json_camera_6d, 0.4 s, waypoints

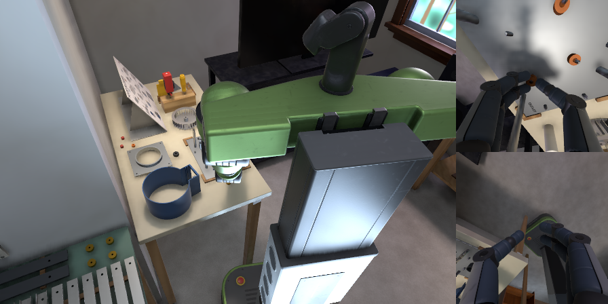R 333 -59 1366, 0 71 71, 90 31 -31, 24, tips 0 -21 146, 12 20 147, -12 20 147. L -45 -58 1503, 4 69 72, -99 -5 10, 7, tips 0 14 145, 12 -11 146, -12 -9 146. Base. Camera 1867, 1 -70 -71
{"right": {"position": [0.333, -0.059, 1.366], "rotation": [0.439, -0.636, 0.635, 0.899, 0.314, -0.307], "gripper": 0.024, "thumb": [0.000, -0.021, 0.146], "index": [0.012, 0.020, 0.147], "middle": [-0.012, 0.020, 0.147]}, "left": {"position": [-0.045, -0.058, 1.503], "rotation": [-0.103, 0.722, -0.684, -0.994, -0.045, 0.102], "gripper": 0.007, "thumb": [0.000, 0.014, 0.145], "index": [0.012, -0.011, 0.146], "middle": [-0.012, -0.009, 0.146]}, "base": [0.000, 0.000, 0.000]}

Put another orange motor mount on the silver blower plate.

{"right": {"position": [0.333, -0.059, 1.366], "rotation": [0.439, -0.636, 0.635, 0.899, 0.314, -0.307], "gripper": 0.024, "thumb": [0.000, -0.021, 0.146], "index": [0.012, 0.020, 0.147], "middle": [-0.012, 0.020, 0.147]}, "left": {"position": [-0.045, -0.044, 1.517], "rotation": [-0.104, 0.723, -0.683, -0.994, -0.046, 0.103], "gripper": 0.000, "thumb": [0.000, 0.007, 0.142], "index": [0.012, -0.005, 0.144], "middle": [-0.012, -0.002, 0.143]}, "base": [0.000, 0.000, 0.000]}
